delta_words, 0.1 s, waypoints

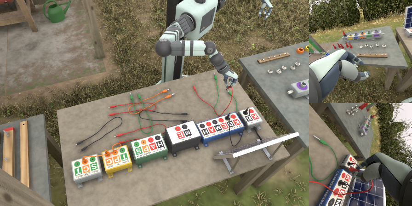R 412 1018 846, 3 94 -33, 100 -1 4, 1, tips 14 29 104, 14 48 105, 6 38 53, -9 36 46. L 747 987 1446, -31 84 -44, -82 0 57, 14, tips 13 -20 104, 13 -58 105, 6 -37 62, -9 -34 55. Base. Camera 1238, 0 81 58, 100 0 0

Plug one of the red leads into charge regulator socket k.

R right 39 down 59 near 52 tipnear 21 ccw 5 tipright 3 close 1t503525489i505475487m500500500r500500500 L right 0 tipaway 0 close 1t500500500i500500500m499500500r500500500 B500500500
